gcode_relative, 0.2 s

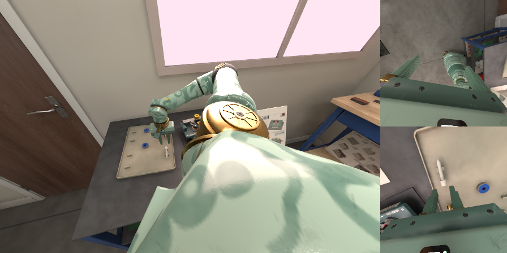R 317 -477 74, 1 0 -100, 90 44 1, 29. L 466 334 424, 1 0 -100, 0 -100 0, 110. Base. Head -74 42. Camera 68 -80 592, 20 -71 -67, -96 -27 0

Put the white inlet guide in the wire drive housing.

T1 G91 G1 X-0.4 Y2.1 Z-17.5
